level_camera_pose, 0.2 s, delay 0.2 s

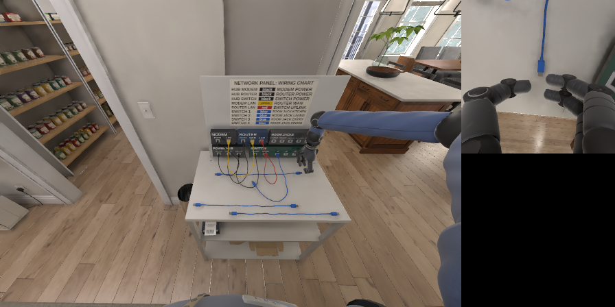R 475 752 682, 8 100 0, -6 0 100, 23, tips 0 -23 159, 15 22 160, -15 22 160. Base. Head 0 42. Camera 816, 0 67 74, 100 0 0
R619688421508600500494500600023t500500500i500500500m500500500 B500500500 E500500

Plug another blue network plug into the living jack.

R613695421509600500488501599023 E501500
